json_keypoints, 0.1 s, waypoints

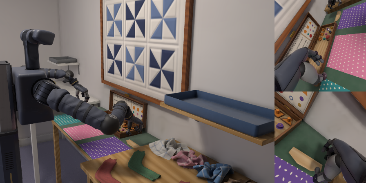R 580 -186 82, 0 0 -100, 100 3 0, 32, tips 15 14 110, 16 80 111, 6 43 75, -10 40 66, -21 39 59. L 445 355 178, 0 0 -100, -72 70 0, 29, tips 14 -25 125, 24 -69 125, 7 -69 125, -10 -40 66, -21 -39 60. Base. Camera -215 -1473 705, 52 82 -23, 85 -53 1
{"right": {"points": [580.0, -186.6, 201.7, 553.7, -187.2, 81.7, 606.1, -185.4, 81.7], "thumb": [15.4, 14.0, 109.7], "index": [15.5, 79.6, 110.7], "middle": [6.2, 43.2, 74.5], "ring": [-10.2, 40.2, 66.1], "little": [-21.0, 38.9, 59.4]}, "left": {"points": [444.3, 355.1, 297.7, 427.0, 371.9, 177.6, 462.4, 337.6, 177.8], "thumb": [14.5, -24.8, 124.6], "index": [24.2, -69.1, 125.1], "middle": [6.7, -69.1, 125.4], "ring": [-9.9, -40.0, 65.8], "little": [-21.1, -38.8, 59.7]}, "base": [0.0, 0.0, 0.000]}

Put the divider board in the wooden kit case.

{"right": {"points": [580.6, -194.9, 176.4, 554.1, -195.8, 56.4, 607.1, -193.6, 56.4], "thumb": [15.4, 13.0, 109.3], "index": [15.4, 80.4, 110.7], "middle": [6.2, 43.2, 75.0], "ring": [-10.3, 40.2, 66.5], "little": [-21.0, 39.7, 58.9]}, "left": {"points": [443.9, 354.5, 297.6, 426.6, 371.3, 177.5, 462.0, 337.0, 177.7], "thumb": [14.6, -24.6, 124.6], "middle": [6.7, -69.2, 125.3], "ring": [-10.0, -40.5, 64.7], "little": [-20.9, -38.7, 59.8]}}
